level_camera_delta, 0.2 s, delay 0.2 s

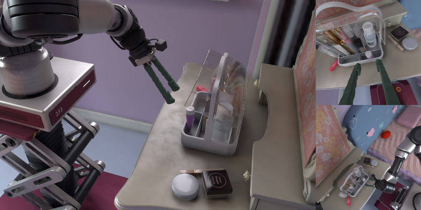R 42 507 726, 54 83 -9, -28 8 -96, 48. Camera 659, 0 61 79, 100 0 0

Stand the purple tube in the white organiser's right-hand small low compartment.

R489488504502500505500
